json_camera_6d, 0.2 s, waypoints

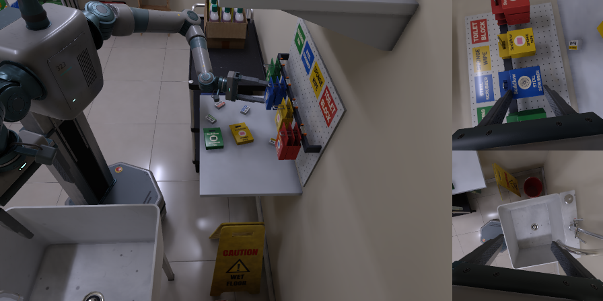R -385 115 604, -7 62 78, -28 74 -61, 128. L 165 -254 1219, 98 20 -7, -7 62 78, 83. Base. Camera 974, 7 -62 -78
{"right": {"position": [-0.385, 0.115, 0.604], "rotation": [0.956, 0.263, -0.127, -0.285, 0.738, -0.612], "gripper": 0.128}, "left": {"position": [0.165, -0.254, 1.219], "rotation": [-0.200, 0.757, -0.622, -0.066, 0.623, 0.779], "gripper": 0.083}, "base": [0.000, 0.000, 0.000]}

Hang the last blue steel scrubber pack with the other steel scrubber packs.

{"right": {"position": [-0.385, 0.116, 0.604], "rotation": [0.956, 0.262, -0.129, -0.285, 0.738, -0.612], "gripper": 0.128}, "left": {"position": [0.170, -0.254, 1.220], "rotation": [-0.199, 0.755, -0.625, -0.066, 0.626, 0.777], "gripper": 0.081}, "base": [0.000, 0.000, 0.000]}
